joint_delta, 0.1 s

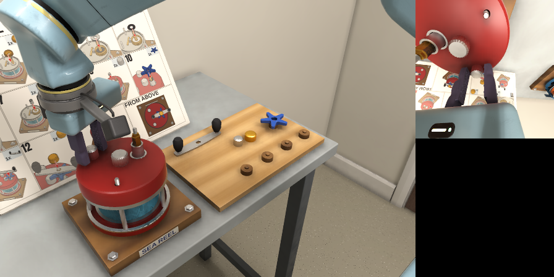R joints -43 48 -10 68 -13 75 -11, 558 394 129, 0 0 -100, -40 92 0, 28. Torso joints 475. Camera 137 515 449, 62 -52 -59, -65 -76 -1

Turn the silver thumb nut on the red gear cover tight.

R538488574519445484263500
